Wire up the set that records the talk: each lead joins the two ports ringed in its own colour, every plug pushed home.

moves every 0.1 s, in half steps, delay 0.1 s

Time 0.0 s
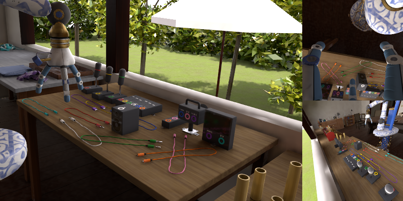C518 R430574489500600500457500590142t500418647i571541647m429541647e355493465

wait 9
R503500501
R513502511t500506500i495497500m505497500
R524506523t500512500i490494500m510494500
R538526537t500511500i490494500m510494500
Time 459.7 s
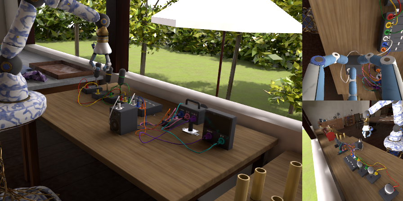C518 R443586630500600500598500517028t500479633i518511633m481511632e371498603

hold
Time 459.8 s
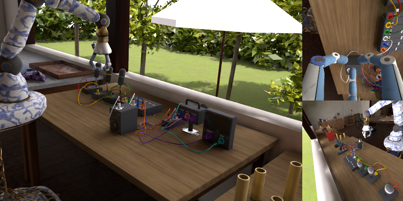C518 R443586630500600500598500517028t500479633i518511633m481511632e371498603

done
